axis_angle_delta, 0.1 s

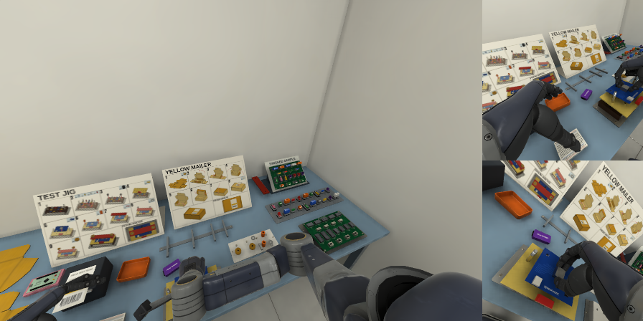R 399 40 87, 3 -1 -100, 100 1 3, 18, tips 15 32 124, 24 64 125, 6 64 125, -10 43 56, -22 42 51. L 412 304 147, 0 -56 -83, -94 29 -19, 96, tips 15 12 123, 21 -106 124, 4 -106 125, -13 -107 122, -28 -104 102. Base. Camera 117 -29 714, 80 -30 -53, -35 -94 0

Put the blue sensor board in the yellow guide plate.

right position: 0.1 0.0 -0.6; rotation: -0.22 -0.96 -0.14 0.3; gripper: 0.3; thumb: 0.1 1.1 -0.3; index: 0.0 -0.5 -0.2; middle: 0.0 -0.6 -0.2; ring: 0.0 0.0 0.0; little: 0.0 0.0 0.0
left position: 0.0 0.0 0.0; rotation: 0.99 -0.13 0.03 0.1
